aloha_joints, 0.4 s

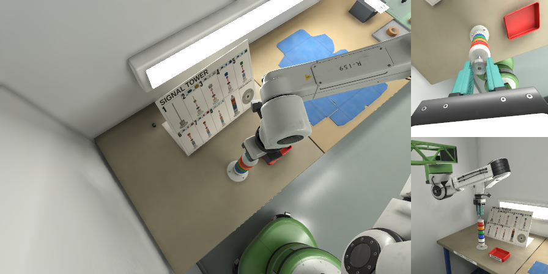R joints 79 108 -100 134 -84 71 72, 602 -78 294, 0 0 -100, -32 -95 0, 27. Torso joints 497. Base. Camera 602 138 860, 22 -25 -94, -70 -72 2
[1.378, 1.878, -1.749, 2.342, -1.468, 1.234, 1.248, 0.28, 0.497, 0.000, 0.000, 0.000]

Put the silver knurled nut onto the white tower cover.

[1.363, 1.857, -1.785, 2.340, -1.508, 1.222, 1.263, 0.18, 0.497, 0.000, 0.000, 0.000]
